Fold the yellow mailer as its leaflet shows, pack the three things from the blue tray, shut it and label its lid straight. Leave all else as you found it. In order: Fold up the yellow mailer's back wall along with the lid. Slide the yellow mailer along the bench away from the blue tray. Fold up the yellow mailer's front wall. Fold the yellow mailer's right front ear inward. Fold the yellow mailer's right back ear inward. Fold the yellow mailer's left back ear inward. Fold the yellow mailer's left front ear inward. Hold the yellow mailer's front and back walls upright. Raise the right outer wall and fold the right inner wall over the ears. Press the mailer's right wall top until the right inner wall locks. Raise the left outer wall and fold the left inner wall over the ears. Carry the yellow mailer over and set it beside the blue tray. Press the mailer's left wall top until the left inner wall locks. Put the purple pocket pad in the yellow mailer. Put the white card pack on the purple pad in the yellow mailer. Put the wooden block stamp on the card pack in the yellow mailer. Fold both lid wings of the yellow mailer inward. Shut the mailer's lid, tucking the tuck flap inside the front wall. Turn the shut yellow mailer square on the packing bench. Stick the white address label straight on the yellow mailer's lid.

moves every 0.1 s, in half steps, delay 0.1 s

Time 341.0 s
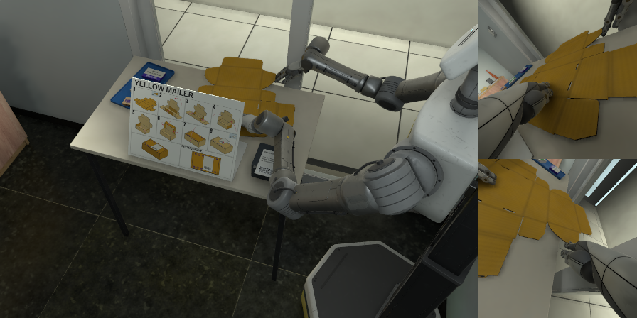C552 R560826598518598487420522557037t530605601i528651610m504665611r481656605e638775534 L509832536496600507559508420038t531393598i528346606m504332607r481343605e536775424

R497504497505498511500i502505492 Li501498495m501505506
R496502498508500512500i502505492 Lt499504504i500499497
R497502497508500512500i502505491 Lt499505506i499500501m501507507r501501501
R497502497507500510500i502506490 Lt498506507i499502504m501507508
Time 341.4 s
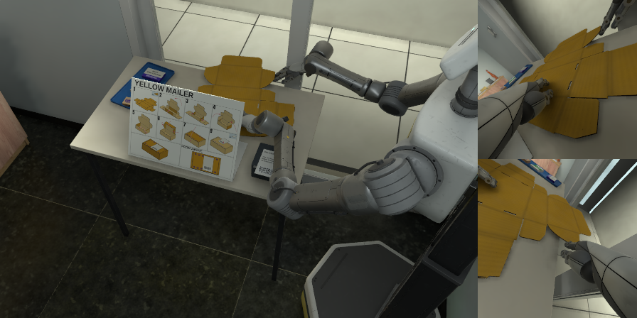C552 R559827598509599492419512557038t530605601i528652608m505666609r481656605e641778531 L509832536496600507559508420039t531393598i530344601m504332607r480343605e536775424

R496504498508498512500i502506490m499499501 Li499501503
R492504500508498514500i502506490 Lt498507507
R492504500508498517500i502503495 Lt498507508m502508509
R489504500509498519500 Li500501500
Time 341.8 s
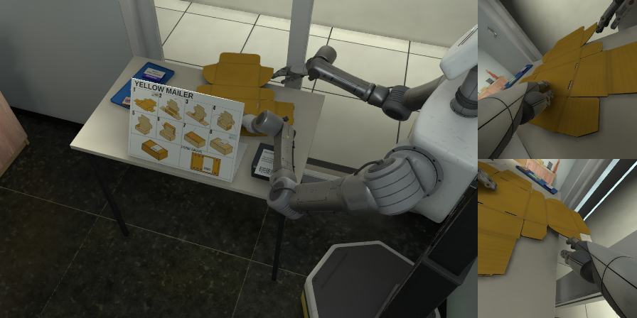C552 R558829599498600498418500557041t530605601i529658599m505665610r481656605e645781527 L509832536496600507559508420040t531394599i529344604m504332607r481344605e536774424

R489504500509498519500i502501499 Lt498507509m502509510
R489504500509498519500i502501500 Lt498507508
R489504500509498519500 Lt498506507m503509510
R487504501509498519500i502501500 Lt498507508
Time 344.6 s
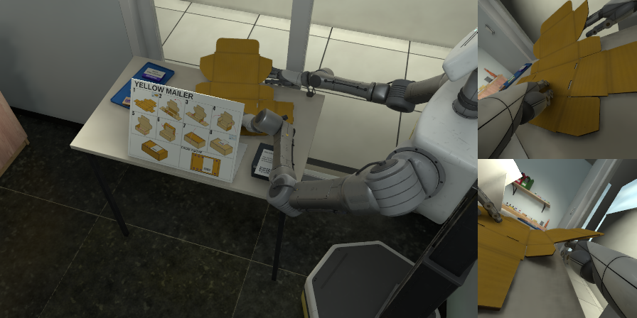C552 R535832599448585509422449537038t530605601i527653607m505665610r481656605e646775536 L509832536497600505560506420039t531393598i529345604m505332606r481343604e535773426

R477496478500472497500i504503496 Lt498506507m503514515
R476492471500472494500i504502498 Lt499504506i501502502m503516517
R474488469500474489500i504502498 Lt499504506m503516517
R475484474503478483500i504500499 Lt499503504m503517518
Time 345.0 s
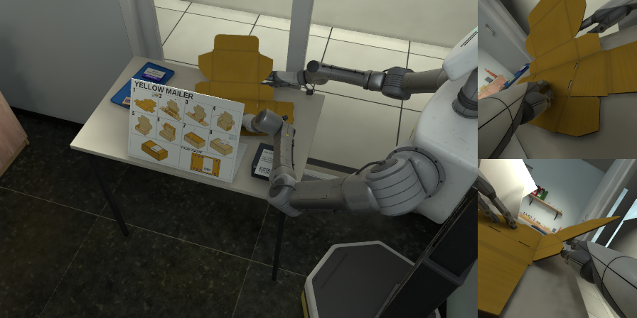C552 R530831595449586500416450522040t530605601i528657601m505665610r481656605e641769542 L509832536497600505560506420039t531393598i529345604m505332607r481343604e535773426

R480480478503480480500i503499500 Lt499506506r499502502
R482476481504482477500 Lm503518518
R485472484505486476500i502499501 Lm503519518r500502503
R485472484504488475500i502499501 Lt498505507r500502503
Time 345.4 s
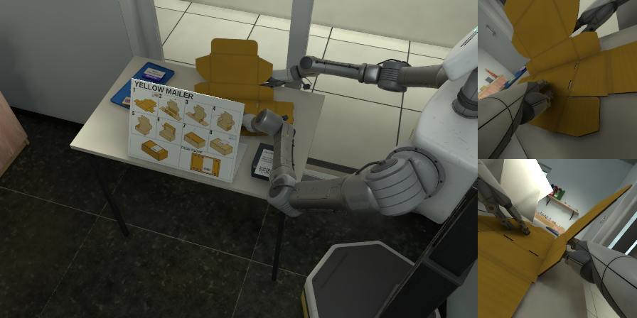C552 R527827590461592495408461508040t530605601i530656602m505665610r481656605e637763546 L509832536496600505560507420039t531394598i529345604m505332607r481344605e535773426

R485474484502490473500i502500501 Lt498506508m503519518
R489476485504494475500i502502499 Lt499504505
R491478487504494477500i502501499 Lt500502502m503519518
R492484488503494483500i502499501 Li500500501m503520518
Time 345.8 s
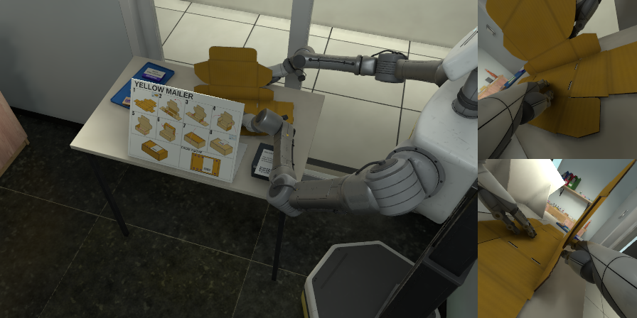C552 R525822587479598494402479501040t530605601i529656603m505665610r481656605e633757550 L509831536496600505560507420039t531394599i529346605m505333608r481344606e535773426

L500530494t499502503m503520519r500501501
R497500497500500497500i503500500 Lm503521519
Lt500501502i501500500m503521520
Ri504500499 Lt500500501i500501501m503522520
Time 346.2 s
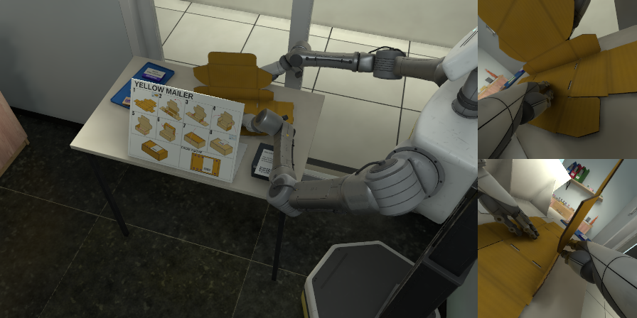C552 R524820586486599495401486499039t530605601i528655605m505665610r481656605e631754551 L509832536496600505560507420039t531394598i529345605m505332607r481344605e535773426

R499502496500498497500 Lt500499499m503523521
R499498490499498490500i504501499 Li500500499
R499494482499498482500i504499501
R499492476498498477500i504499501 Lt499502503i500501500m503524522
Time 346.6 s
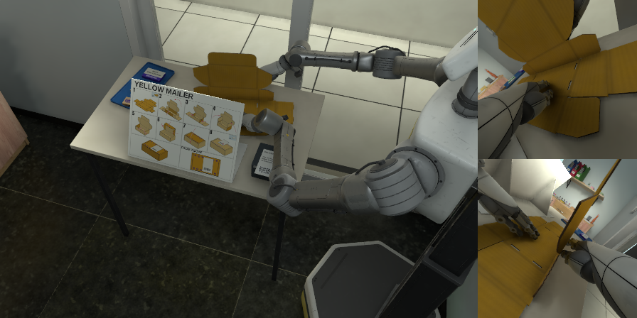C552 R525819585490599494400490499040t530605601i529656604m505665610r481656605e629753551 L509832536496600505560507420038t531393597i529344604m504332607r480343605e535773426

R498492474498498474500i504499501 Li500501501m503525522r501502502
R498492474497498473500 Lm503526523
R498492474494500473500i503499502 Lt499503504i500501502
R497494473491500473500 Lm504526523
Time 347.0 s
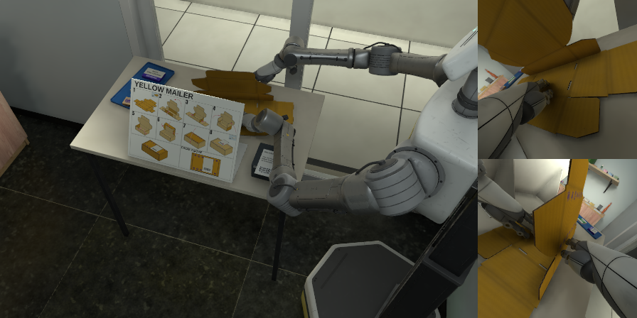C552 R525816580508599491400508499040t530605601i530656603m505665610r481656605e623748551 L509832536496600505560507420038t531393598i529345604m504332608r480344605e535773426

R497498473490500474500i502498503 Lm504527523
R494502473491500476500i502499501 Lm504527523r502501501
R494506473492502480500 Lt499503504
R495510474493500484500i503498502 Lm504528523
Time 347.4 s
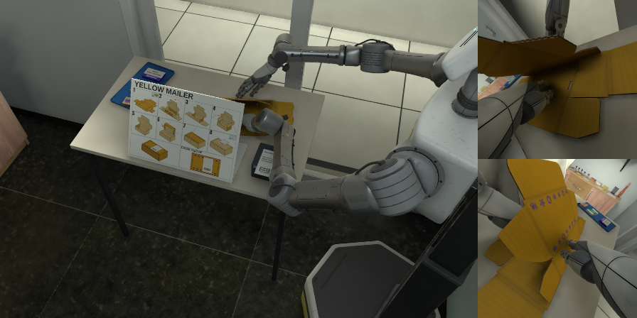C552 R525815575522596485403523499040t530605601i529656604m505665610r481656605e616745549 L509832536496600505560507420038t531393598i529345605m504333608r481344606e535773426

R496514479495498486500i505498503 Lt499504504i499500500m504528524
R498516483i507499501 Lt499504505r501501502
Ri507498502 Lt499505506
Ri508498501m501500500 Li500500499r500500501
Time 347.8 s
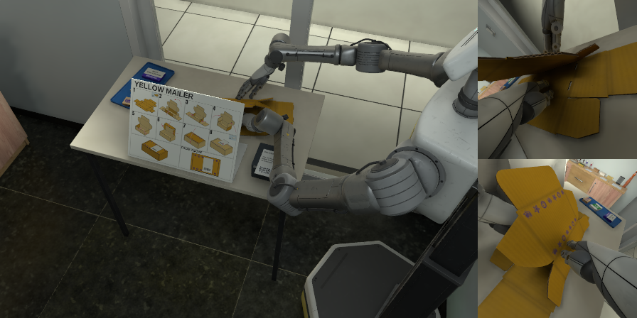C552 R525815572527595481404527501040t530605601i525656603m504666610r481656605e613744548 L509831536496600505560506420038t531394599i528345605m504333608r482344606e535772426

Ri509498501 Lt499506506i501500500m504528523
Ri509496503 Lt498506507m505529523r499500500
Ri510497503
Ri510496504 Lt499505506
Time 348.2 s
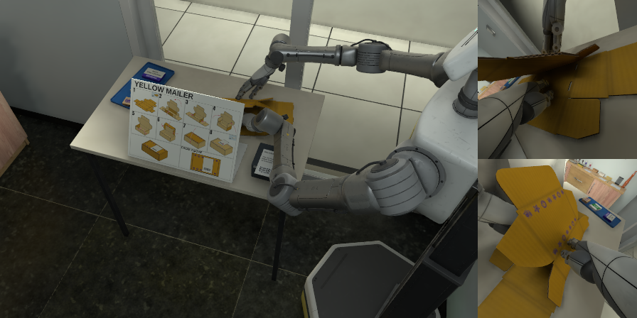C552 R525815572526595481404527501041t530605601i525657601m504666610r481656605e613744548 L509831537496600505560507420039t531394599i529345605m504334609r482344606e535772426

Ri511496504 Lt498506506
Ri511495505m501499501 Lt498506507r500499498
R499512490500494492500i512495505
R501506501503492497500i513495506 Lt499504505
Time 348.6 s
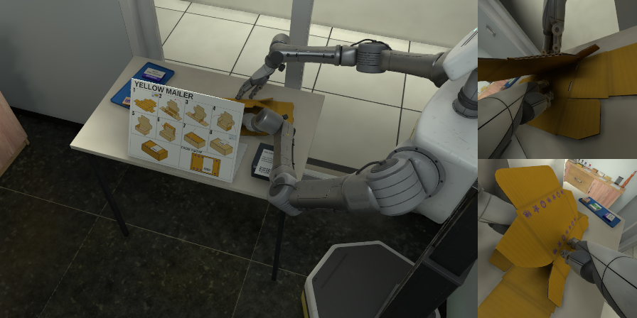C552 R525815572526595481404527502040t530605601i526656601m505666610r481656605e613744548 L509831537496600505560507420039t531395600i529345605m504334610r481345607e535772426

R504502513508490503500i513494506 Lt498506507m505527522r499498497
R505498520511492506500i511494506 Lr499498496
R508496526512494510500i507494506m500501500 Lm506527522r499498496
R507500531512498513500i506495505 Lr499498495
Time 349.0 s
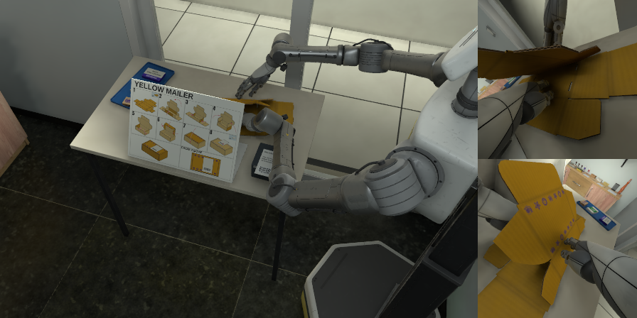C552 R525815576522597487403522501038t530605601i536654605m505665611r481656605e617745550 L509831537496600506559507420039t531395600i529345605m504334610r481345608e535773426

R509504536511502515500i502497504 Lt498507507m506526522r499497494
R509508533507504513500i500499502m500500499 Lt498507508r499497494
R510512529504506510500i497500501m500501498 Lr500499500
R512512519503506506500i497500500m499500500 Lt498506507r500501503
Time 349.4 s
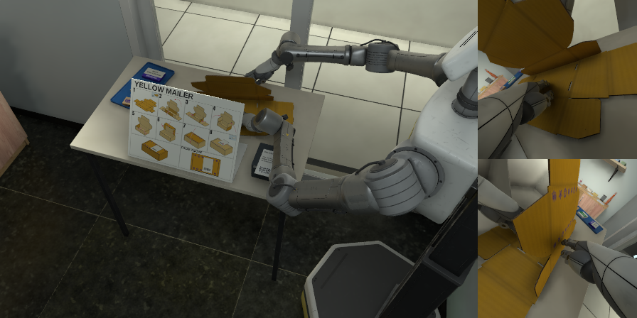C552 R526815583511599493401512503037t530605601i539650609m505666610r481656605e623747552 L509831537496600505559506420039t531395600i529345605m504334609r480342602e535773426

R514510512503504503500i497501500 Lt498507508
R515508508501504501500i497501499m500499501 Lm506527522
R515508508500504503500i497502498
R522510509500504503500i497502497 Lt498508508m506528523
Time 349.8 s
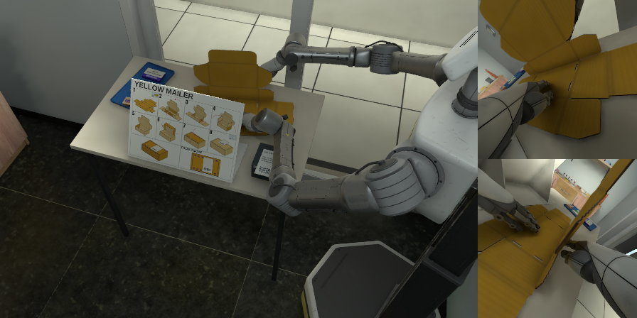C552 R529817586508600495401508507038t530605601i534652608m504666610r481656605e628749553 L509831537496600505560507420039t531394600i529345605m505334609r481343605e535773426

R531512510500504503500i497501499 L500532492t498508509
R546516509501506504500i496502498e555512512 L500524492485502490500
R562516508500508503500i498502498 L502514493490502493500t498506507
R574502500500512497500 L503504494492500494500t498506507
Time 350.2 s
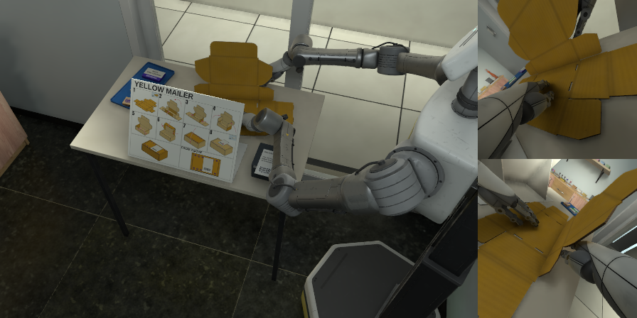C552 R538820589505600495401505512039t530605601i529654606m505666610r481656605e641753555 L509831537495600507559508420039t530396602i529345605m505336612r481343605e535773425

R581486493500520492500 L504488493493498496500
R592474485502526487500 L506458495493496496500m504525518
R597470483502528484500 L506434497495494494500t501497497
R584472484500526486500 L506424500495494494500t501494494m501510505
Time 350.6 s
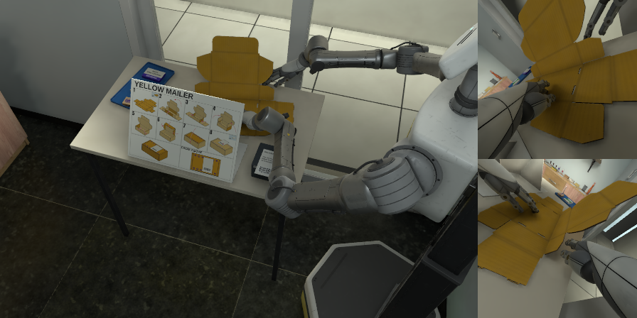C552 R554818588509599495404510525039t530605601i529655604m505666610r481656605e657754557 L509826537494600507561509421036t529402608i529345605m510354627r480343605e535773424

R563480488499520487500 L504430502494496497500m496482488e481474518
R531490493499510493500 L500460500496498498500t501497496m495478485
R510496496 L500488497m495481485
Lm498491492
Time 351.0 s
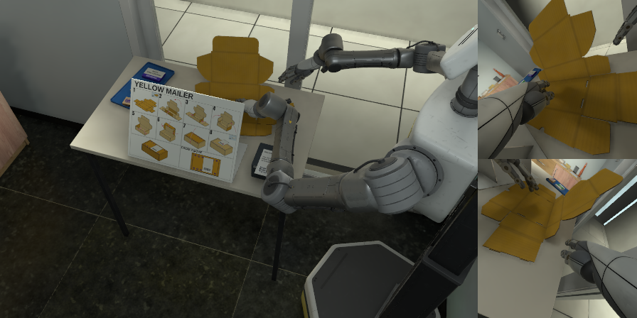C552 R567813586515599494409516539040t530605601i529655604m505666610r481656605e668753557 L510813537496600504564506423034t530396602i529345605m507347622r480343605e531770426

Lm499492492
hold
hold
R500500497 Lm500499498
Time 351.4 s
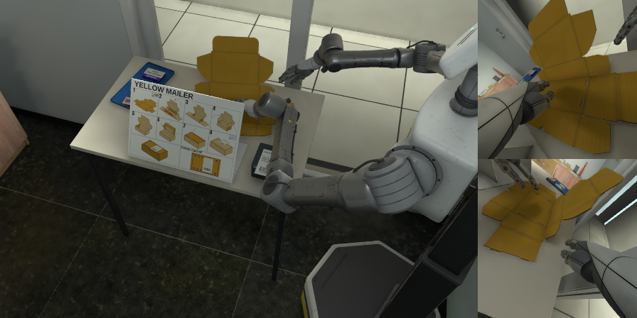C552 R568813586516599493409517539040t530605601i529655604m505666610r481656605e668753557 L510813537497600504564505423039t530395601i529345605m505335611r480343605e531770426

R500500497
L501498499m500500499
hold
Lm500500501
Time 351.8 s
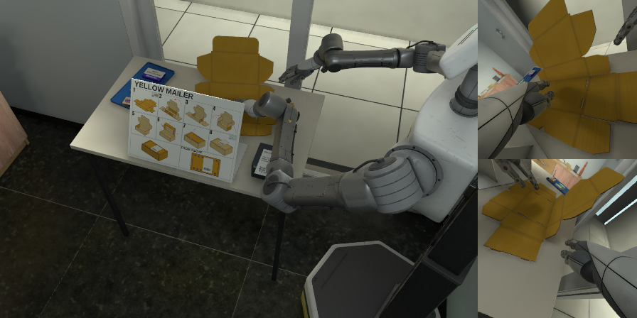C552 R568813586516599493409517538040t530605601i529655604m505666610r481656605e668753557 L510813537497600504564505423040t530395601i529345605m505334610r480343605e531770426

hold
Rt499496504i499497503m500499501
Rt494474522i498488513m500491508r500497504 Lm500499499
Rt487438535i497476521m501475519r503486513 Lm500498498
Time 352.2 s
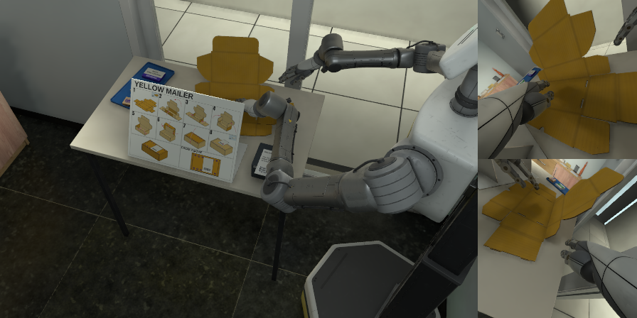C552 R568813586516599493409517538040t530604602i529654605m505665610r481656605e668753557 L510813537496600504564505423040t530395601i529345605m505334610r480343605e531770426

Rt482405528i497469523m502464519r505478518
Rt485417511i498471517m501464514r506472518
Ri499481509m501476507r504473513
Rt496475495m500485503r502481507
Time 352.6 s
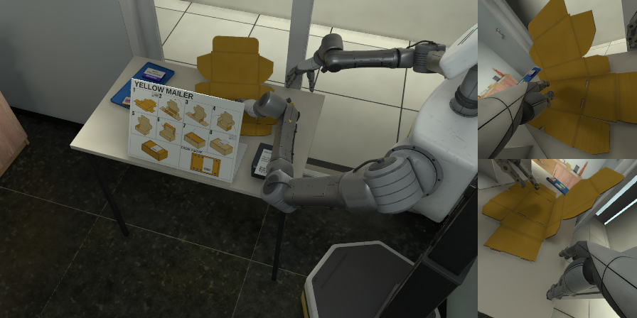C552 R568814586516599493409517538094t512515638i525621631m506627632r486633624e668753557 L510813537496600504564505423040t530395601i529345605m505333610r480343605e531770426

Rm500493501r501490503
hold
Lt499504505i499501500
Lt492533527i498504503m500504503r501501501
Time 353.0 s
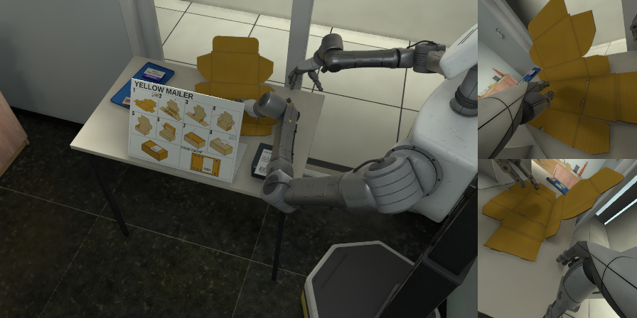C552 R568814586516599493409517538104t509490633i525611635m506613635r489614631e668753557 L510813537497600504564505423040t530395601i529345605m505333610r480343605e531770426

Lt484577536i497507505m501512505r503503502
Lt480613517m501519505r506509503
Lt484608489i498508504m501521500r507510503
Lt491564481m501507495r505508500
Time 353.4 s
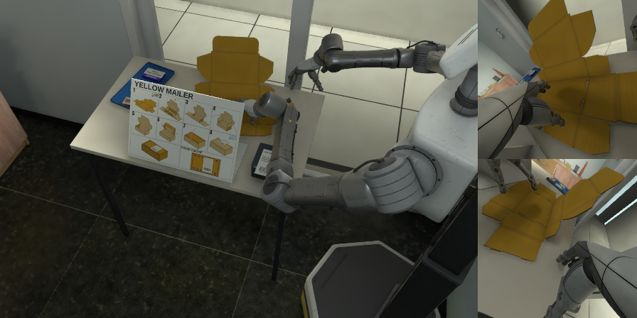C552 R568814586516599493409517538104t509490633i525611635m506613635r489614631e668753557 L510813537496600504564505423104t515470638i526352610m505347618r484348608e531770426

Lt497531483m501500495r502504499
Lm500500497
hold
Rt500503500m500499500r500499500
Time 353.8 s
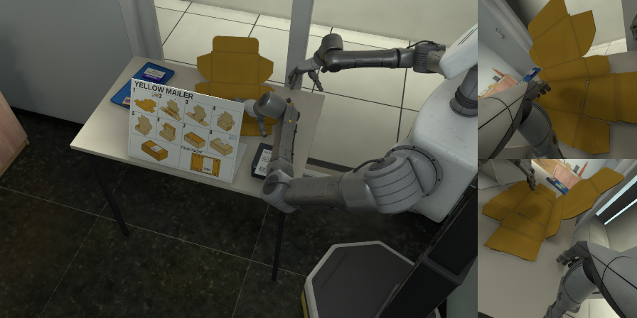C552 R568814586516599493409517538104t509490633i525611635m506613635r489614631e668753557 L510813537496600504564505423104t506538616i525358612m506356613r489357608e531770426

R499496499499506501500t501506501i500498500m500496500r500495500 L507486488500504500500
R492494500496514504500t501508501i500495500m500492500r500492500 L517468471500510500500
R486492500493524507500t501509500i500493499m500490500r500490500 L528448454499516499500
R482490501490530510500t502510500i500496498m500490500r500490500 L536432442497520497500
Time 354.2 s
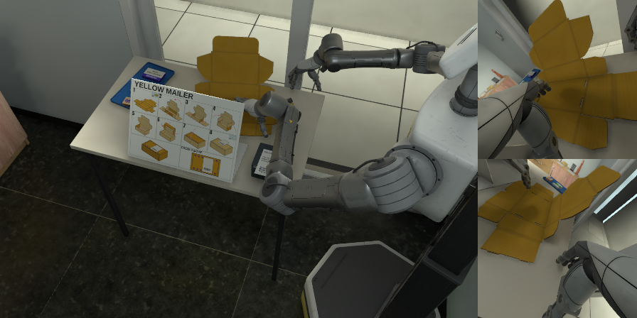C552 R567813586514599491411517543095t510496634i525605637m506609635r489608631e668753557 L512810535496600504561506421104t506539615i525358612m506358612r489357608e530770423

R480490502488534511500t502510500i500497498m500490500r500490500 L540424435497524497500e460490455
R479490501487536512500t502510500i500496499m500489500r500490500 L542422433496526498500e459484456
R477490502488536511500t502511500i500493500m500489500r500490500 L543422432494526497500e463480461
R477490502488534511500t502511500i500490500m500489500r500489500 L541424429494528497500e462476462
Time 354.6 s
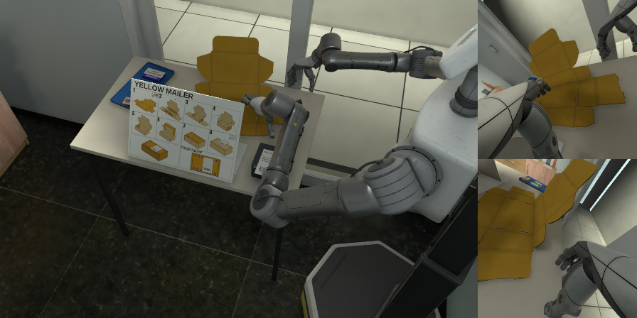C552 R562812586503598480423515562073t512508634i525599635m506595635r489595631e665758554 L520795522498600503547504412104t506539615i525358612m506358612r489357608e523769413

R480490502490534512500t502510500i500489500m500490500r500489500 L534432425494532497500
R480490499490536512500t501509500i500489500m500489500r500489500 L522444422496534496500
R480490499488536511500t501508500i500490500m500489500r500490500 L508460418497536497500
R477490499488534511500t501508500i500490500m500490500r500490500 L497476418499538499500
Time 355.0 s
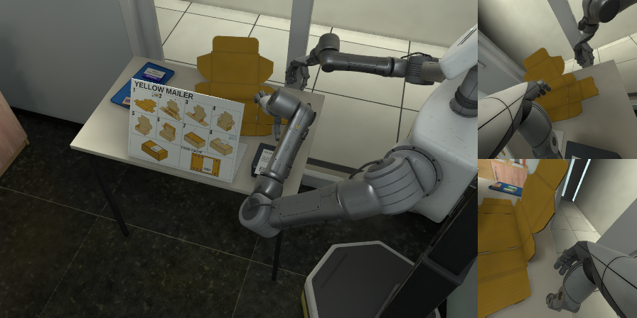C552 R557810587488595472440515579046t514521634i525586635m506581635r489581631e662762551 L527781507499600501526501404104t506539615i525358612m506358612r489357608e515765402

R479490501488534511500t501507500i500489500m500496500r500495500 L490484419499538499500
R480492499488536511500t500502500i500495500m500497500r500497500 L487490422497538497500
R480492499488536511500t500502500i500495500 L484492422499538499500
R480490499490534512500i500499500 L484492422499538499500
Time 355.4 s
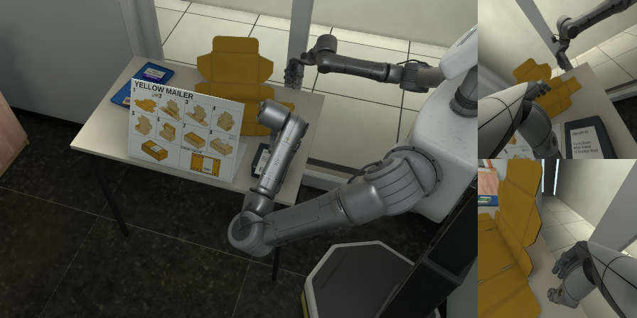C552 R551808587472591468461520590027t515529634i525574635m506572635r489572631e658767546 L526778490500600501499501400104t506539615i525358612m506358612r489357608e508759384

R480490499490534512500t500508498i500495499m500497499 L484492422499538499500
R480492499487536512500t500499500i500499500m501500500 L486492423499538499500
R480494499487536512500t500504499i500497499m500499499e470514479 L486492423499538499500
R479492501488536511500t499497501i500501501m500501501 L484492422499538499500
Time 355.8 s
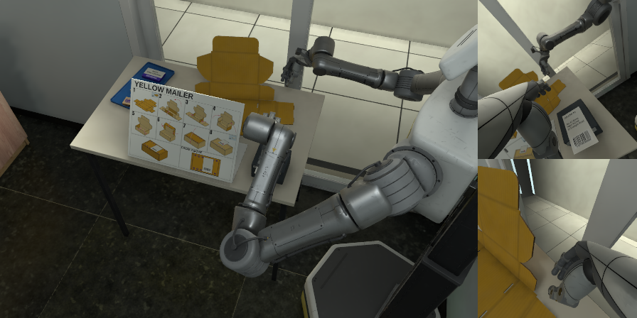C552 R546806587456584469484526595020t516533633i525570635m507570635r489572631e653772541 L523776474499600500471500404104t506539615i525358612m506358612r489357608e504749366

R480492499490532510500t500502500i500499500m500499500 L484492422500538497500
R483494497491526508500t500506499i500497499m500498500 L486492423500538497500
R482504495493518507500t500499500i500501500m500501500 L486492423499538499500
R476520492496512504500 L486492423497538500500e503460456
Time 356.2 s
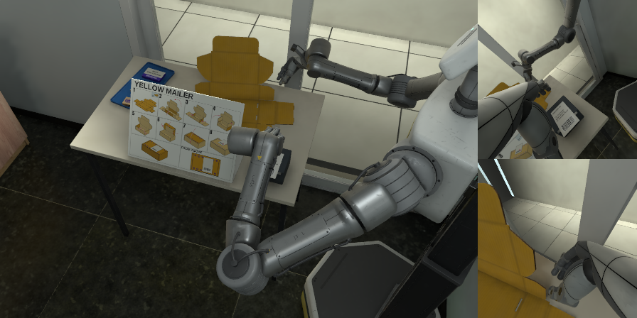C552 R541805588443578475504534594019t516534633i525569635m507569635r489572631e647775537 L519775457500600501445501417104t506539615i525358612m506358612r489357608e503737351

R472530488t499495501i500502501 L488492432499534499500
R472534488 L489494444499528499500
R473536489 L493496463499518499500
R473536489
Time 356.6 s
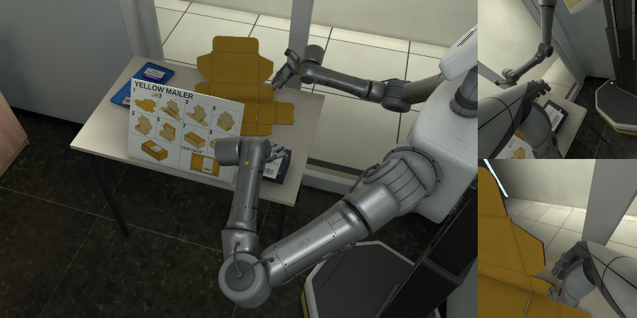C552 R535811586441577476509536593024t515531634i525571636m507571635r489572631e642776533 L517774443500600501426501433104t506539615i525358612m506358612r489357608e504729342

R483526491
L503498500
R501498499
hold
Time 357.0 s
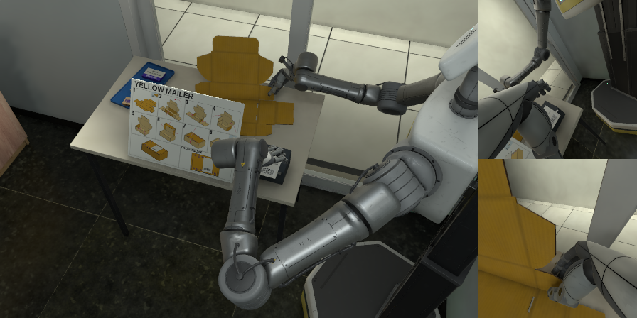C552 R531816584441577476509536593024t515531634i525570636m507571635r489572631e638777531 L516774441501600500424501435104t506539615i525358612m506358612r489357608e504728341

hold
hold
hold
R503498503 L503498503
hold
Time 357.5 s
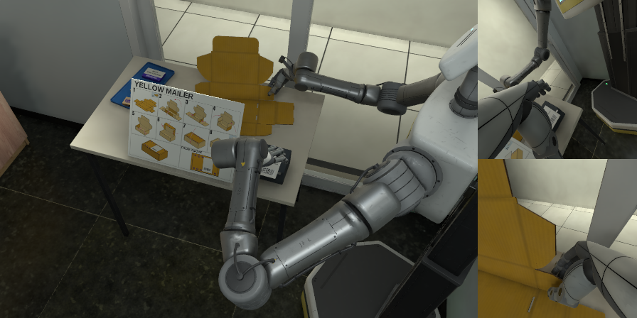C552 R531816584441577476509535593024t515531634i525570636m507571635r489572631e638777531 L516774441501600500424501435104t506539615i525358612m506358612r489357608e504728341

hold
hold
Rt500502500i500497500m500498500r500498500
Rt501505500i500495500m500495500r500496500
Ri500494500r500495500
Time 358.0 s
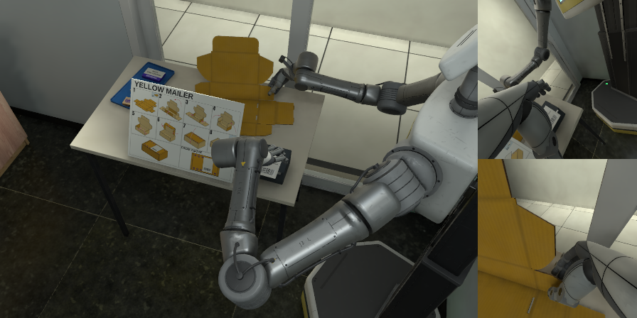C552 R531816584441577476509535593020t516533634i525568636m507569635r489570631e638777531 L516774441501600500424501435104t506539615i525358612m506358612r489357608e504728341

Rt501504500i500494500m500495500r500495500
Rt501504500i500494500m500495500r500495500
Ri500494500m500495500r500495500
Rt501504500i500494500m500495500r500495500
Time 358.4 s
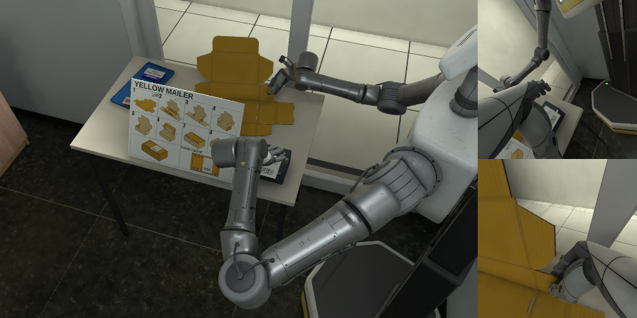C552 R531816584441577476509535593009t516537634i525561636m507563635r489564631e638777531 L516774441501600500424501435104t506539615i525358612m506358612r489357608e504728341

Rt501504500i500494499m500495500r500495500
Rm500495500r500495500
Rt500501500m500500499r500494500
Rt501507497i499495498m500500499r500494500
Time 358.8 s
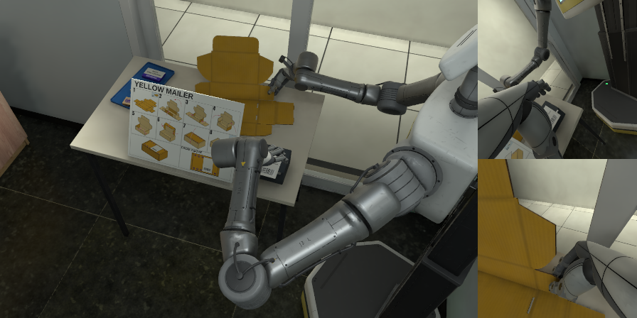C552 R531816584441577476509535593001t517540635i525557636m507557635r489557631e638777531 L516774441501600500424501435104t506539615i525358612m506358612r489357608e504728341

Rt501514495i498491497m500498498
R507498499t502516494i498490496m500497499
R531498495501504501500t501515495r500497498
R557498493501506501500t501516495i497489496m499497499r500496498e550518495
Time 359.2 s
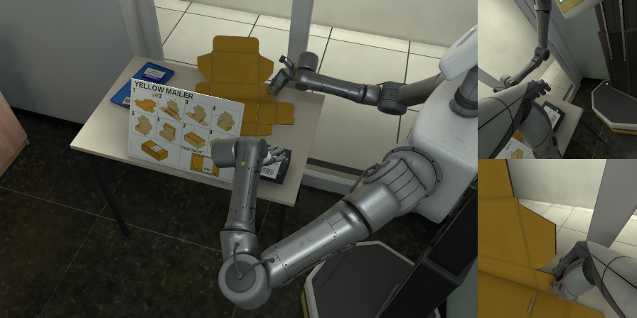C552 R532816584441577477509535593000t517541634i525556636m507557634r489554632e638777531 L516774441501600500424501435104t506539615i525358612m506358612r489357608e504728341

R577500488500508500500t501516495r500497499e567520492 L504498499
R587500487500508500500t501515495r500499500
R588500486499508501500t501515494
R587500487499508501500t501515494i498489495r500498499
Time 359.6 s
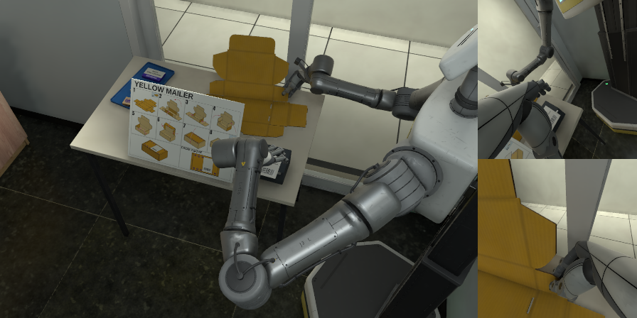C552 R548816582439577481515535593000t517542634i524556636m506557634r489553631e652782528 L516774441501600500424501435104t506539615i525358612m506358612r489357608e504728341

R587500487499508499500t501515494
R587500485499508499500t501515494
R585498483500508500500t501515494e573508478
R585498483500508500500t501515495
